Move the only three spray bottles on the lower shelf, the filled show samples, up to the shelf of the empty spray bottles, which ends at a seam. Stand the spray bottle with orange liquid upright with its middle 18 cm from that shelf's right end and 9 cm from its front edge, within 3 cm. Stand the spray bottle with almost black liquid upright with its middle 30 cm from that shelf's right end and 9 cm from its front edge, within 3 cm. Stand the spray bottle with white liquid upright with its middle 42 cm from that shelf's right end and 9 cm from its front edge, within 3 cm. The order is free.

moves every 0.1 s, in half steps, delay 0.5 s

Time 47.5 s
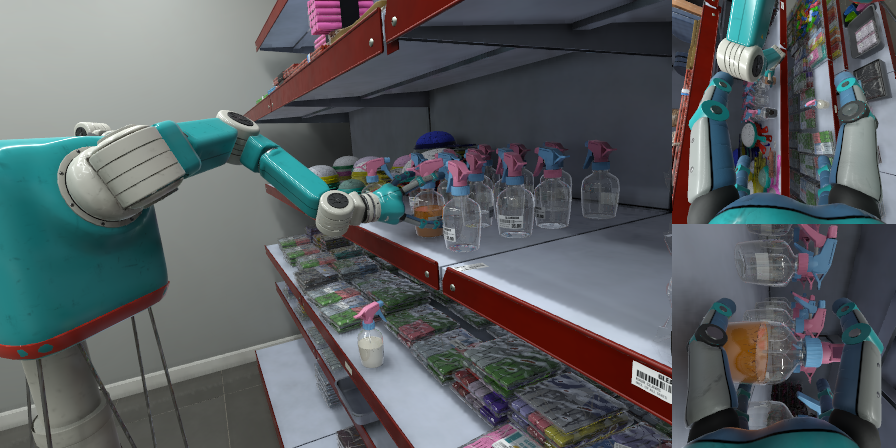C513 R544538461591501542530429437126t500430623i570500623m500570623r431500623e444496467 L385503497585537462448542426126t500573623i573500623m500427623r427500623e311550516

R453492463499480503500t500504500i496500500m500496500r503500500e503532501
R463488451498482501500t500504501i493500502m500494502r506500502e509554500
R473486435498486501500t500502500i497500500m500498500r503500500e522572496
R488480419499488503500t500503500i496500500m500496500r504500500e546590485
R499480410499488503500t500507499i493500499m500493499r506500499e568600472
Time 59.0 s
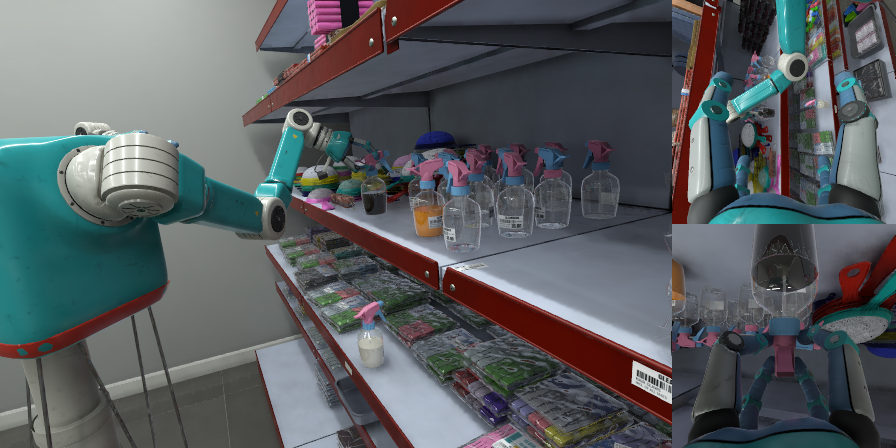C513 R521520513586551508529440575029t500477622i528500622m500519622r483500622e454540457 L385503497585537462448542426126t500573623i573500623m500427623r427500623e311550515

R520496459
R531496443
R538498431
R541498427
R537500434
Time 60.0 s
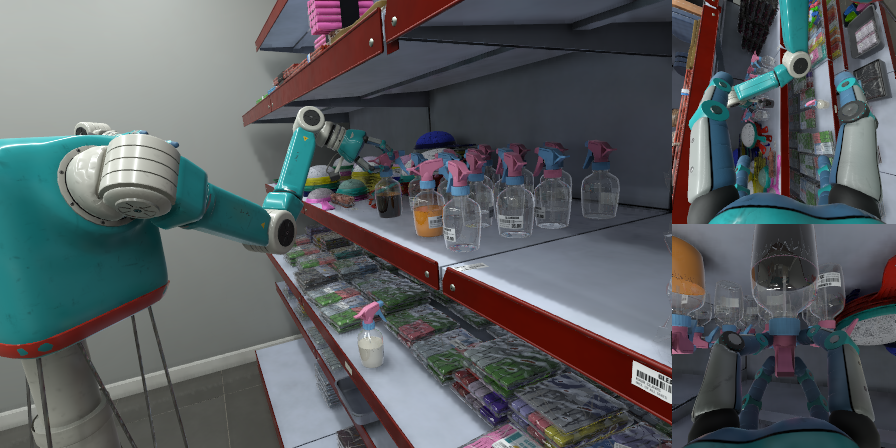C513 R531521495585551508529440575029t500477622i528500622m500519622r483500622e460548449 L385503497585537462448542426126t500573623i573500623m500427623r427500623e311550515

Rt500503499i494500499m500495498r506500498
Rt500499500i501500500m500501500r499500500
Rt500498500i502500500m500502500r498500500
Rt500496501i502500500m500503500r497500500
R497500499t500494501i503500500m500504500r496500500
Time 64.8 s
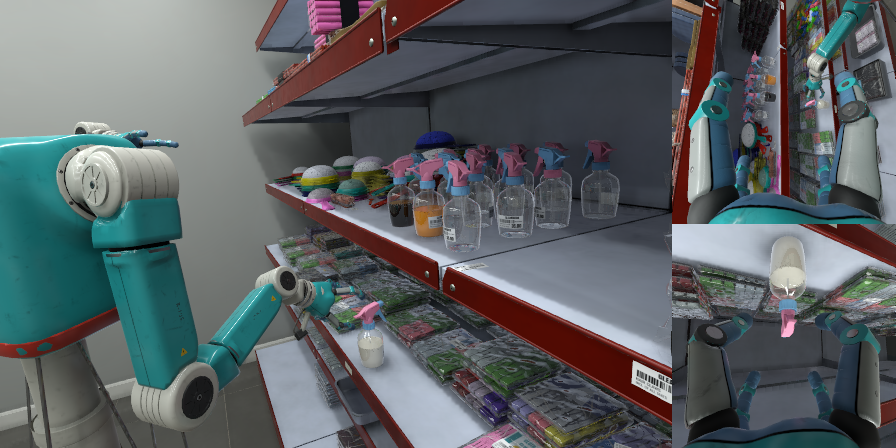C513 R494608473561556556481442579089t500449624i551500623m500551623r449500623e431588378 L385503496585537462448542426126t500573623i573500623m500427623r427500623e311550515

hold
hold
R498498501
R499498503
hold
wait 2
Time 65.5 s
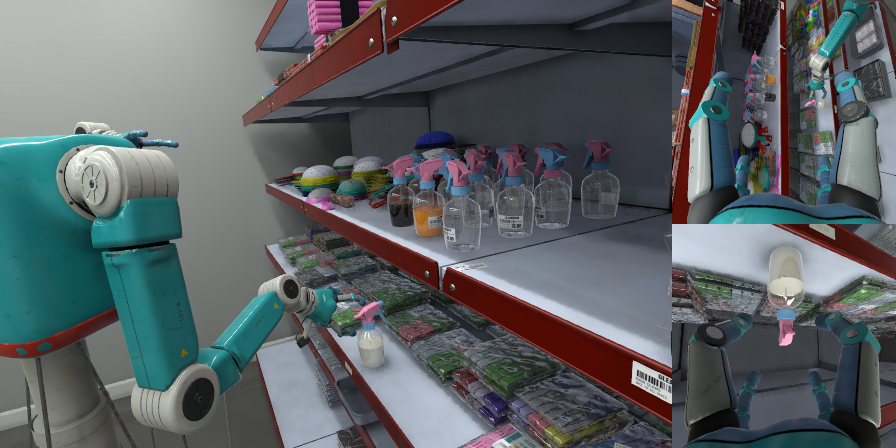C513 R494609473560556556480442579089t500449624i551500623m500551623r449500623e431588378 L385503497585537462448542426126t500573623i573500623m500427623r427500623e311550515

R506500504t500501500m500499500r501500500
R511504510t500503500i497500500m500497500r503500500
R521510521t500504500i493500500m500493500r506500500
R532516529t500502500i497500500m500497500r503500500
R536520534t500503500i497500500m500497500r504500500
R534520535i496500500m500496500r505500500
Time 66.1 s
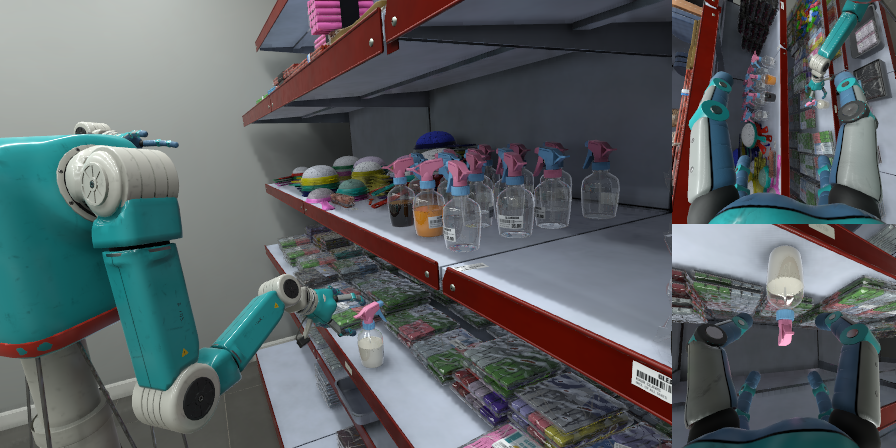C513 R494609474560556556480442579089t500449624i551500623m500551623r449500623e432588379 L385503496585537462448542426126t500573623i573500623m500427623r427500623e311550515

R534518535t500503500
R533518531t500504500i496500500m500496500r504500500
R525512524t500504500
R516506515t500504499i494500499m500494499r506500499
R507502505t500502500i499500500m500499500r501500500
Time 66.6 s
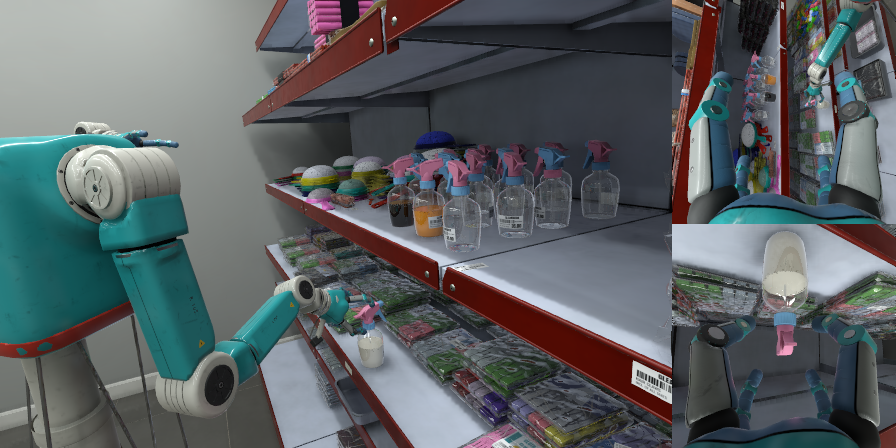C513 R502615482560556556480442579079t500453624i546500623m500546623r455500623e438587387 L385503497585537462448542426126t500573623i573500623m500427623r427500623e311550515

Rr499500500
hold
Rt500504500i496500500m500496500r505500500
Rt500505500i495500500m500495500r505500500
Rt500506500i495500500m500495500r505500500
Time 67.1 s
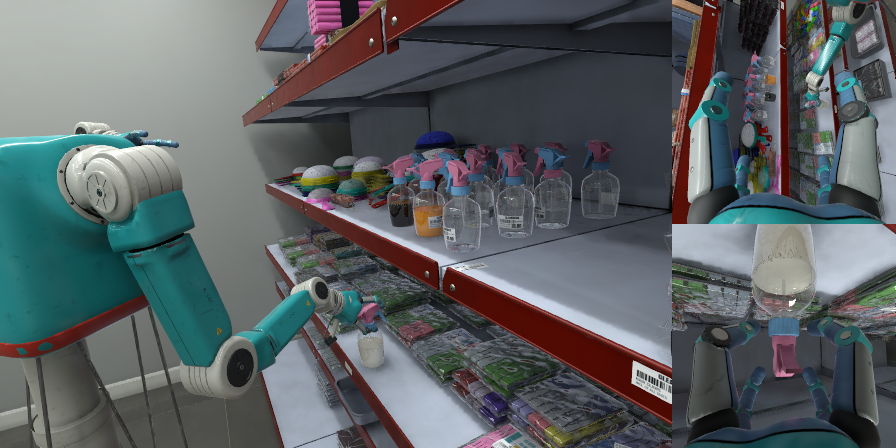C513 R508618488560556556480442579069t500459623i541500623m500541623r459500623e443586393 L385503497585537462448542426126t500573623i573500623m500427623r427500623e311550515

Rt500506500i495500500m500495500r505500500
Rt500506500i495500500m500495500r505500500
Rt500506500i495500500m500495500r505500500
Rt500506500i495500500m500495500r505500500
Rt500506500i495500500m500495500r505500500
Rt500501499i495500500m500495500r505500500
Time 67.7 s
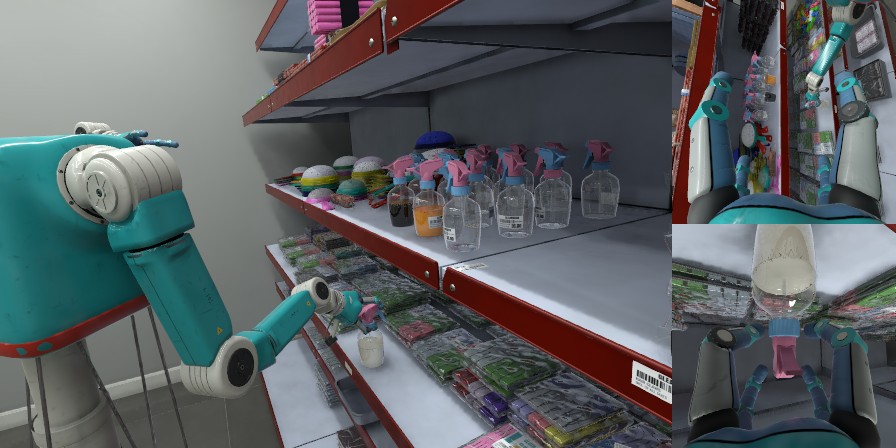C513 R508618488560556556480442579056t500466624i535500623m500535623r465500623e443586393 L385503497585537462448542426126t500573623i573500623m500427623r427500623e311550515

Ri501500500m500495500r505500500
Ri501500500m500495500r505500500
Rm500495500r505500500
Rm500495500r505500500
Rt500499500m500495500r506500500
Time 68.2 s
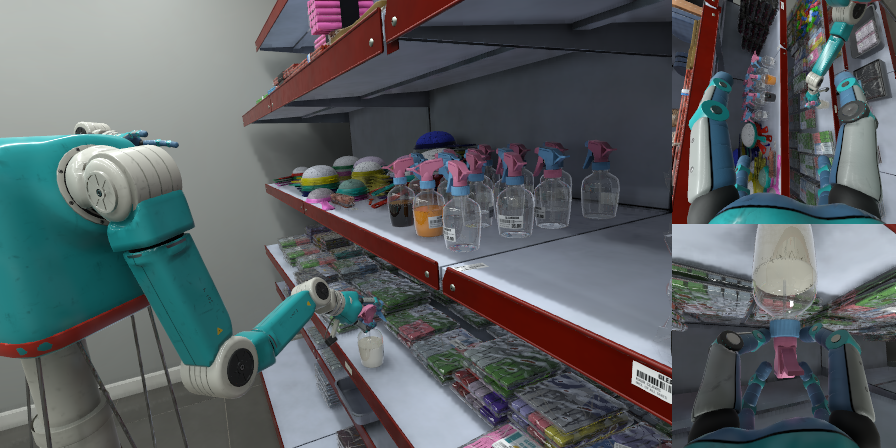C513 R508618488560556556480442579043t500472624i530500623m500529623r472500623e443586393 L385503497585537462448542426126t500573623i573500623m500427623r427500623e311550515

Rm500495500r501500500
Rm500495500
Ri499500500m500499500r502500499
Rt500506498i490500497m500491496r512500495
Rt500512496i481500493m500483491r521500491
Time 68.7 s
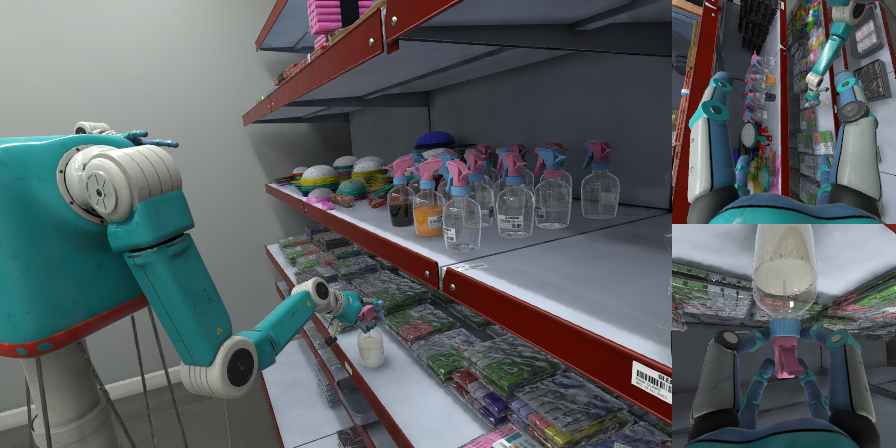C513 R508618488560556556480442579037t500471623i532500623m500522623r477500624e443586393 L385503497585537462448542426126t500573623i573500623m500427623r427500623e311550515

Rt500516494i476500490m500478487r525500487
R500496500t500511496i481500493m500483491r521500490
R500490500i482500493m500482490r521500489
R499480498t500510496i481500492m500481489r522500488
R496464497t500511496i480500492r523500488
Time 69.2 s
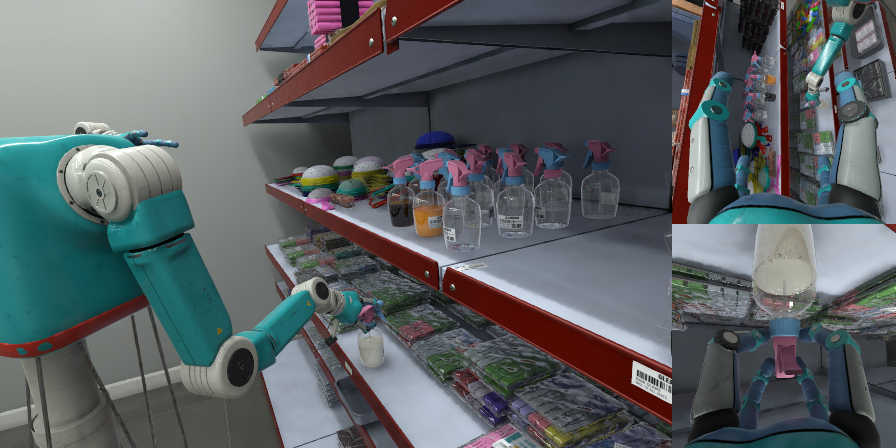C513 R508618488560556556480442579029t500475621i528500622m500517622r480500623e443586393 L385503497585537462448542426126t500573623i573500623m500427623r427500623e311550515

R491452495
R483444493t500511495
R480446490
R481460493
R487474495
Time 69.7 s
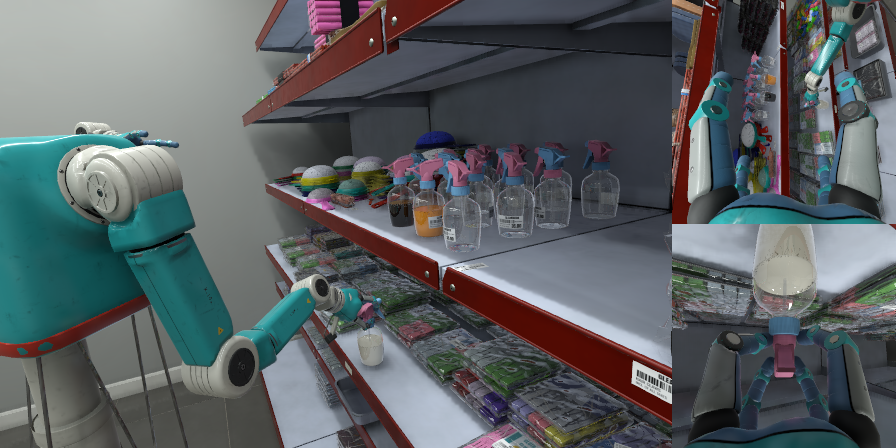C513 R507613488560557556480442579027t500476622i527500622m500517622r480500623e443586392 L385503497585537462448542426126t500573623i573500623m500427623r427500623e311550515

R494486496
hold
hold
R493490499
R481482498
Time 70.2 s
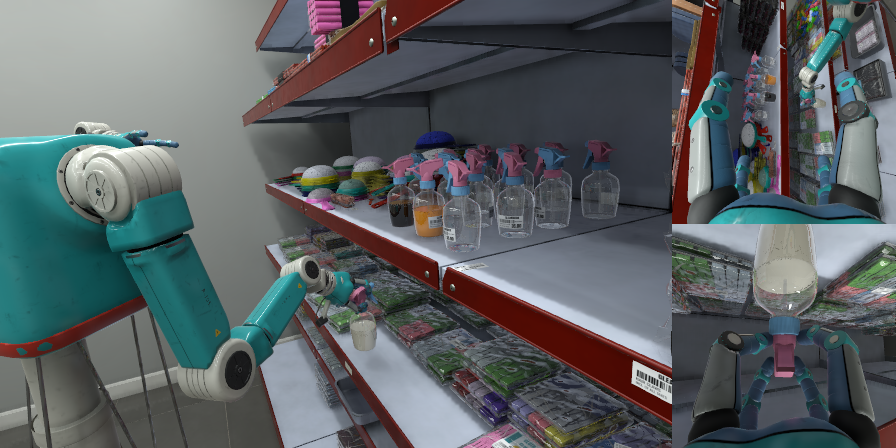C513 R503603486560557556480442579027t500476622i527500622m500517622r480500623e442587391 L385503497585537462448542426126t500573623i573500623m500427623r427500623e311550515

R464470495501504502500
R453456494501506502500
R440440495500506500500
R437428497500508500500
R444414503500508500500
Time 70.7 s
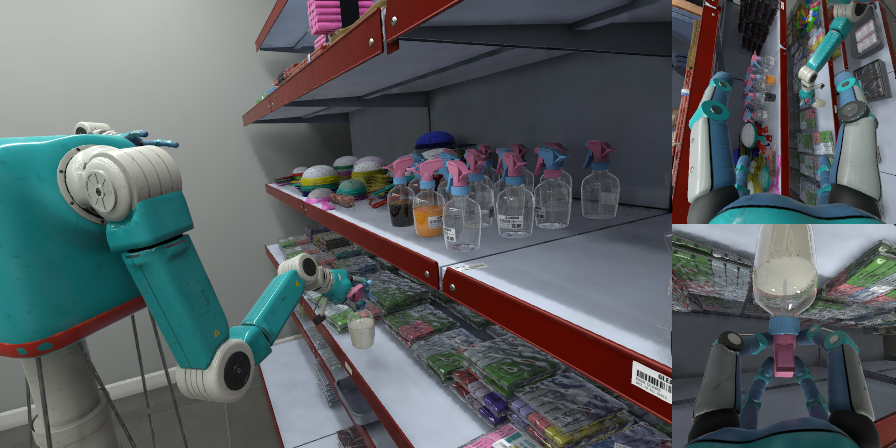C513 R502602486560556556480442579027t500476622i527500622m500517622r480500623e441587391 L385503497585537462448542426126t500573623i573500623m500427623r427500623e311550515

R457404512500508500500
R472400520500510500500
R483400524500510500500
R488398526500508500500
R490396525500508500500
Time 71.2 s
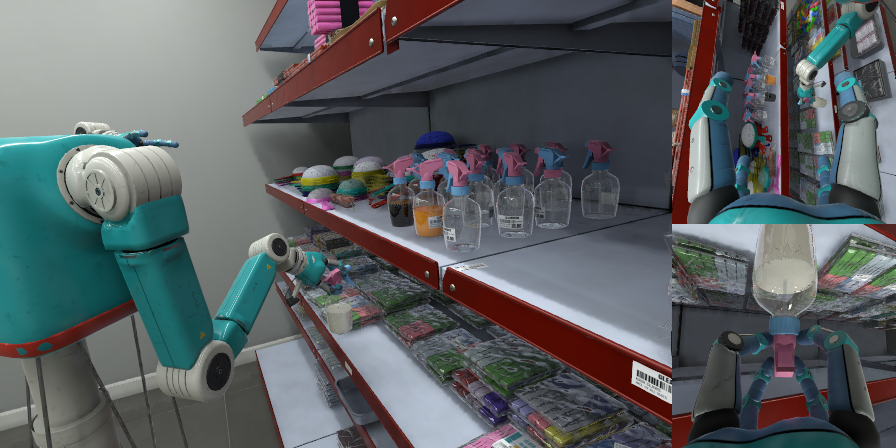C513 R487585486563557552486442580027t500476622i527500622m500517622r480500623e431587397 L385503497585537462448542426126t500573623i573500623m500427623r427500623e311550515

R492396524501508502500
R496396524500508500500
R500396524500508500500
R504396522500508500500
R507396523500508500500e506428582
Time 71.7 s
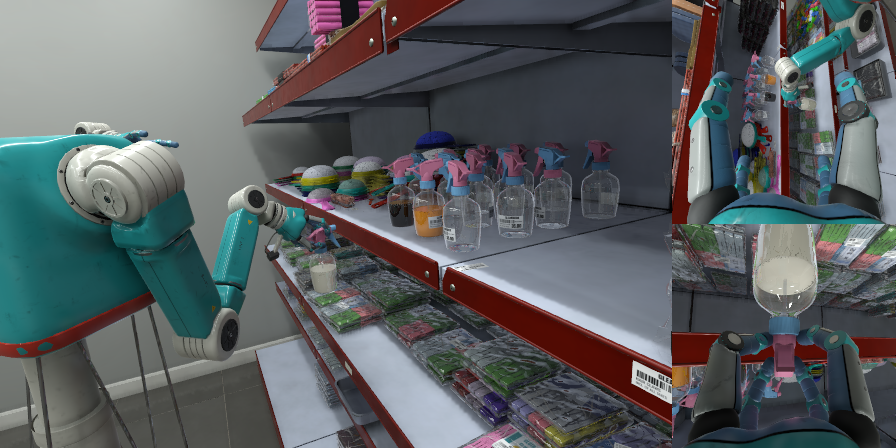C513 R482558492567557547492442581027t500476622i527500622m500517622r480500623e432580420 L385503497585537462448542426126t500573623i573500623m500427623r427500623e311550515

R510398522500508500500m500482490e503424576
R519412522500508500500e509430560
R535430523502506499500e506438546
R557456526502504499500e514454529
R571478528
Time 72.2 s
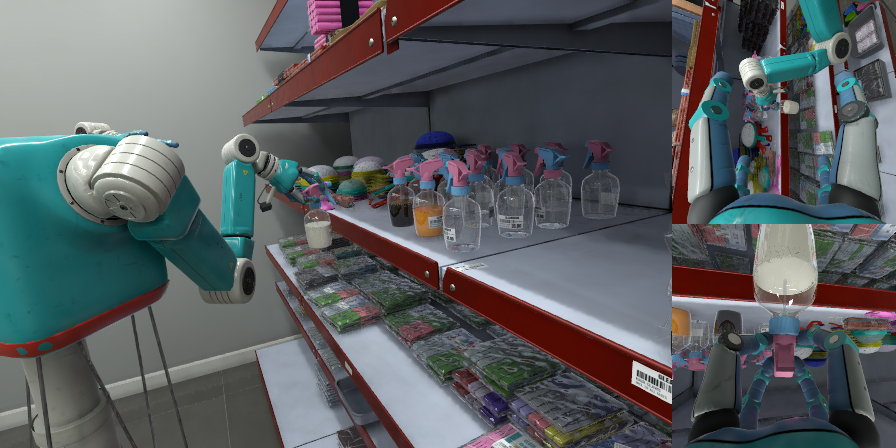C513 R483527500571558541499443582027t500476622i527500622m500517622r480500623e436563445 L385503497585537462448542426126t500573623i573500623m500427623r427500623e311550515

R585494530499500498500
R592506531
R587512529
R579512526
R568516523
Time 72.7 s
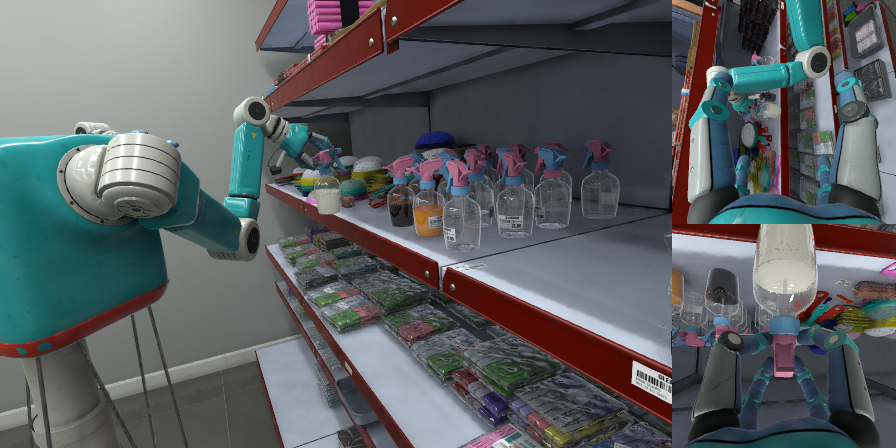C513 R497515508572558538502443582027t500476622i527500622m500517622r480500623e441548456 L385503497585537462448542426126t500573623i573500623m500427623r427500623e311550515

R557518517
R539518512
R523516507
R507514501
R501510497
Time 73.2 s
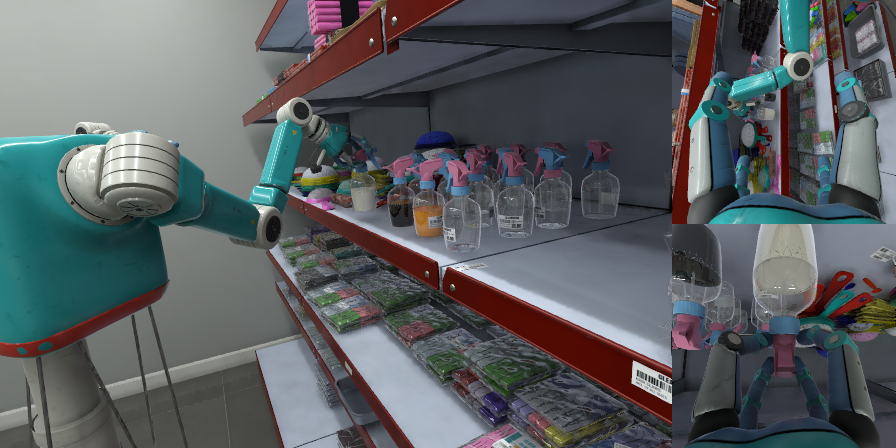C513 R518519515572558538502443582027t500476622i527500622m500517622r480500623e453543455 L385503497585537462448542426126t500573623i573500623m500427623r427500623e311550515

R499506498
Rt500512494m501482491r522500488
hold
hold
hold
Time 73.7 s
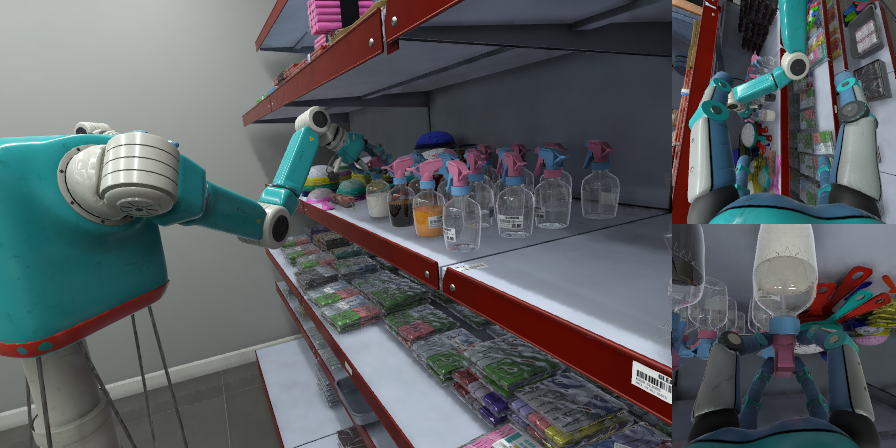C513 R524524518572557538502443582027t500476622i527500622m500517622r480500623e455543454 L385503497585537462448542426126t500573623i573500623m500427623r427500623e311550515

hold
R497496495
hold
R497496495
hold
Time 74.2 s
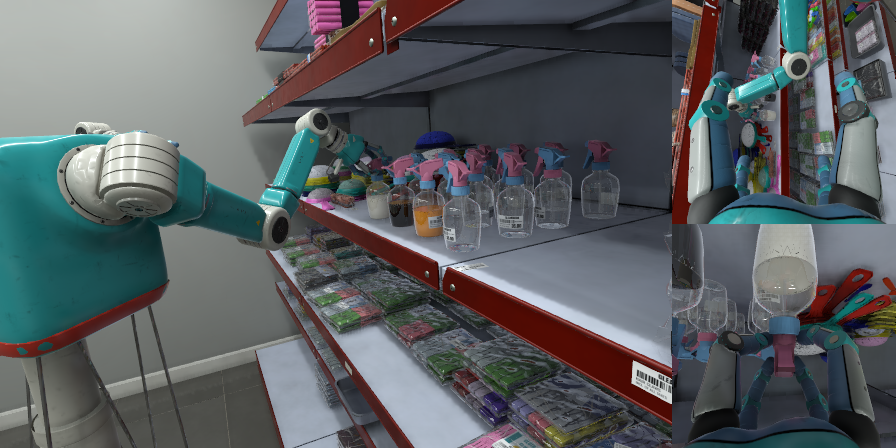C513 R524525518572557538502443582027t500476622i527500622m500517622r480500623e455544454 L385503497585537462448542426126t500573623i573500623m500427623r427500623e311550515

hold
hold
R499500498t500509496i484500494m501487494r517500492
Rt500503499i495500499m500495499r506500498
Rt500499500i501500500m500501500r499500500
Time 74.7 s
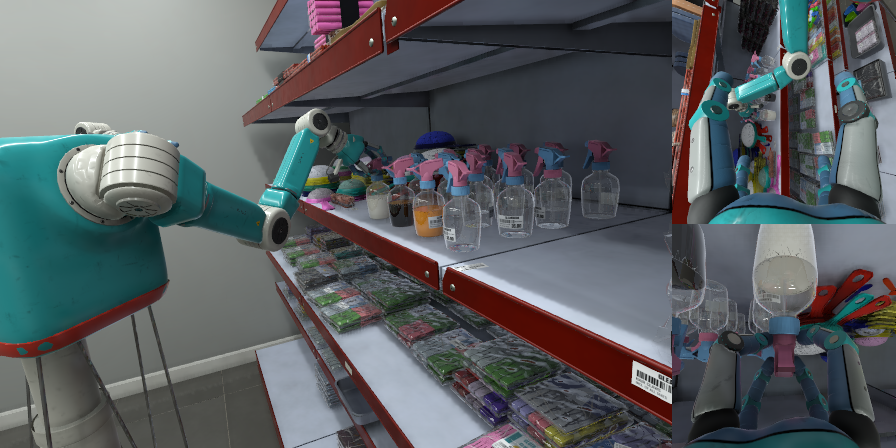C513 R524525517572557538502443582027t500476622i527500622m500517622r480500623e455544454 L385503497585537462448542426126t500573623i573500623m500427623r427500623e311550515

Rt500498500i502500500m500502500r498500500
Rt500496500i503500500m500503499r497500499
Rt500494501i503500500m500504500r496500500
Rt500483501i513500500m500520500r481500499
Rt500471501i524500500m500527500r473500499
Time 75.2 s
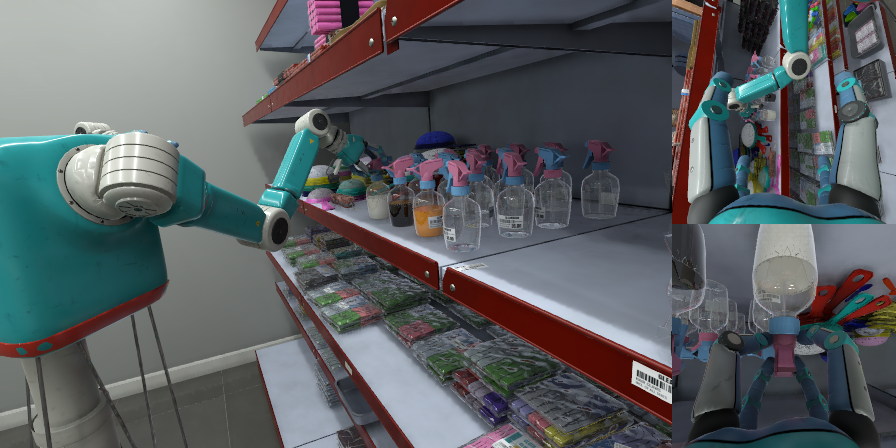C513 R524525517573557538502443582029t500476622i528500622m500518623r479500623e455544454 L385503497585537462448542426126t500573623i573500623m500427623r427500623e311550515

Rt500481501i517500501m500522501r480500500
Rt500494500i506500500m500512500r490500500
Ri498500500
hold
hold
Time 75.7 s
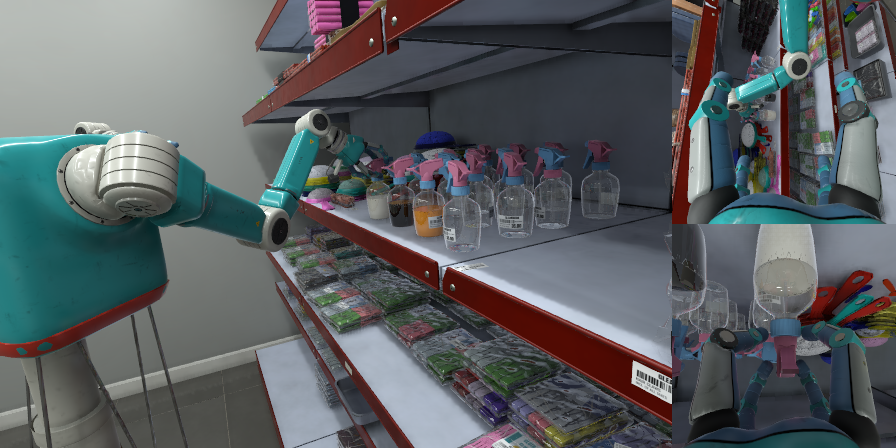C513 R524525517572558538502443582062t500459623i541500623m500535623r463500623e455544454 L385503497585537462448542426126t500573623i573500623m500427623r427500623e311550515

hold
R490496494r499500500
R478496486t500498500i502500500m500502500r497500500
R460496477
R446496470t500497500i504500500m500504500r496500500
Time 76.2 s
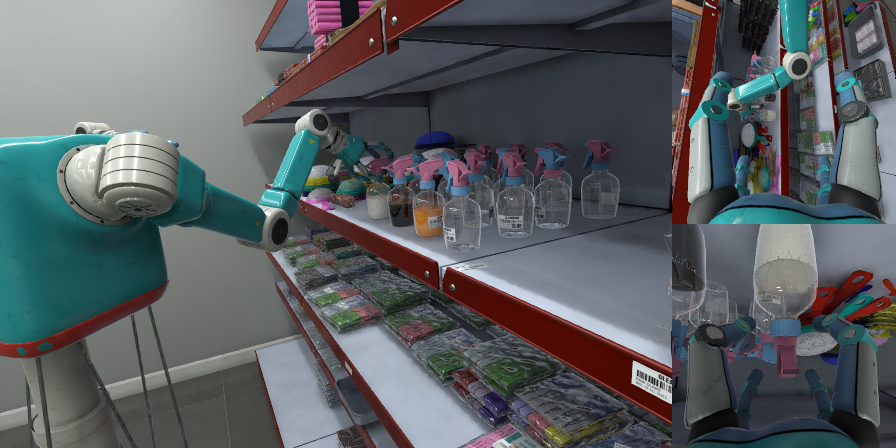C513 R524525517572557538502443582081t500453623i547500623m500547623r453500623e455544454 L385503497585537462448542426126t500573623i573500623m500427623r427500623e311550515

R434496465
R429496463t500497500i503500500m500503500
R425498463
R421498465r499500500
R423498468
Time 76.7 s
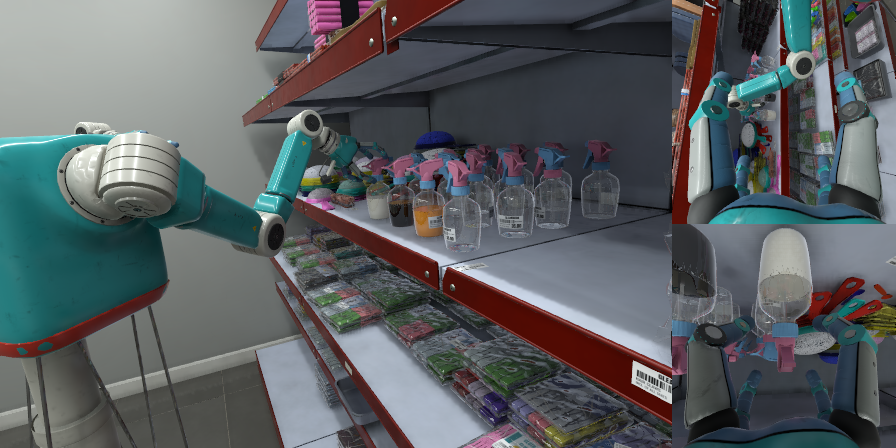C513 R515525512572557538502443582086t500450623i550500623m500549623r450500623e451548453 L385503497585537462448542426126t500573623i573500623m500427623r427500623e311550515

R432498475
R454500482
R472498489501500502500e493508495
R486498493
hold
